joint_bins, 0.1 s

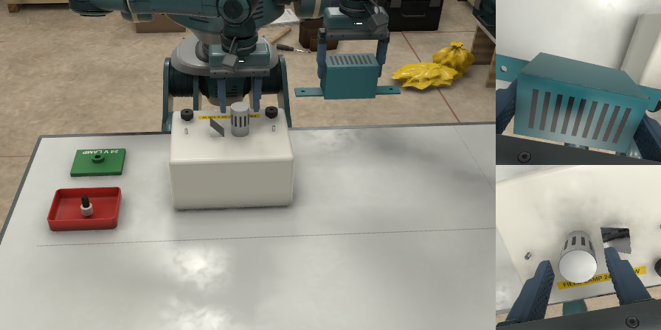R joints 107 10 -93 80 -73 92 -110, 468 14 188, 0 0 -100, 0 -100 0, 53. L joints 128 46 -110 97 116 -95 48, 450 229 248, 0 0 -100, -1 -100 0, 100. Torso joints 254. Base. Camera 1488 -36 790, -81 5 -59, 6 100 0

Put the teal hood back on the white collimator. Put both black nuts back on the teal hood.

131 139 130 138 130 131 128 124 127 117 129 125 131 131 135 217 127 128 128 128
